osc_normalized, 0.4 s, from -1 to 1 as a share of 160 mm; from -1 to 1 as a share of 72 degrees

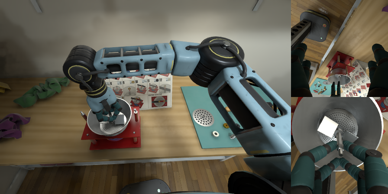R 380 82 1041, 2 -5 -100, 44 -90 5, 4, tips 19 -9 130, 19 11 130, -19 5 130, -19 -4 130. L 248 473 1161, 8 -22 -97, 93 36 0, 112, tips 19 66 131, 19 -66 131, -19 -66 131, -19 66 131. Base. Camera 129 -10 1411, 64 -11 -76, -16 -99 0

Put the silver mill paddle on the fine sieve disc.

[0.000, -0.003, -0.036, 0.000, 0.000, 0.000, 0.99, 0.000, 0.000, 0.000, 0.000, 0.000, 0.000, 0.000, 0.000, 0.000, 0.000, 0.000, 0.000, 0.000, 0.000, 0.000, 0.000, 0.000, 0.000, -1.00, 0.000, 0.000, 0.000, 0.000, 0.000, 0.000, 0.000, 0.000, 0.000, 0.000, 0.000, 0.000, 0.000, 0.000, 0.000]
